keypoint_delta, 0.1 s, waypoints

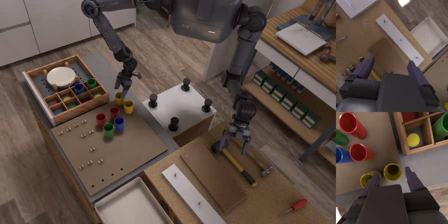R -153 1319 1187, -29 94 -18, -53 0 85, 72. L 418 1087 672, -12 87 -49, -97 -1 22, 94. Camera 1443, 9 78 62, 99 -11 0

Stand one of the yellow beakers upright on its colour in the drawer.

R499513500501500499500501499 L500500500500500500500500500
